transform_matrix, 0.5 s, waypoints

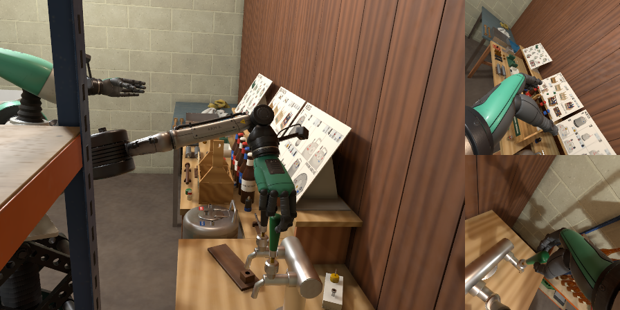R 361 -736 1122, -1 0 -100, -34 -94 0, 27, tips 16 26 125, 24 66 125, 7 70 126, -10 40 61, -22 39 55. L 475 147 1277, 72 -69 -8, -69 -72 2, 96, tips 15 12 123, 21 -106 124, 4 -106 125, -13 -107 122, -28 -104 102. Base. Camera -179 -1202 1494, 62 72 -31, 77 -64 6
right matrix: 0.939 -0.344 -0.009 0.361 -0.344 -0.939 0.005 -0.736 -0.010 -0.001 -1.000 1.122; gripper: 0.027; thumb: 0.016 0.026 0.125; index: 0.024 0.066 0.125; middle: 0.007 0.070 0.126; ring: -0.010 0.040 0.061; little: -0.022 0.039 0.055
left matrix: 0.071 -0.694 0.716 0.475 -0.038 -0.720 -0.693 0.147 0.997 0.022 -0.078 1.277; gripper: 0.096; thumb: 0.015 0.012 0.123; index: 0.021 -0.106 0.124; middle: 0.004 -0.106 0.125; ring: -0.013 -0.107 0.122; little: -0.028 -0.104 0.102
base: 0.000 0.000 0.000

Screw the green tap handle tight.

right matrix: 0.978 0.209 -0.011 0.363 0.209 -0.978 0.012 -0.735 -0.008 -0.014 -1.000 1.119; gripper: 0.030; thumb: 0.015 0.024 0.125; index: 0.024 0.069 0.126; ring: -0.010 0.040 0.065; little: -0.021 0.039 0.059
left matrix: 0.071 -0.694 0.716 0.474 -0.039 -0.719 -0.693 0.147 0.997 0.022 -0.078 1.277
base: 0.000 0.000 -0.001
